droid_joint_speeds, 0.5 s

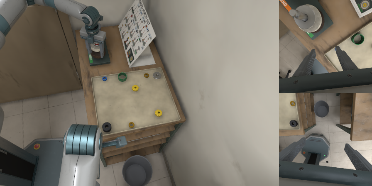R joints 99 34 -80 116 -77 100 -96, 508 -124 342, 0 0 -100, 0 -100 0, 128. L joints 74 84 -80 113 86 -86 100, 456 533 170, -1 0 -100, 95 -32 -1, 65. Torso joints 778. Base. Camera 589 -253 1020, 11 51 -85, 99 -7 8

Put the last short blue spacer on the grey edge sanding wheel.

[0.01, 0.00, 0.00, 0.00, 0.01, 0.01, 0.00, 0.00, -0.03, -0.29, -0.26, -0.06, -0.17, 0.22, 1.00, 0.49, -0.005, 0.000, 0.000, 0.000]
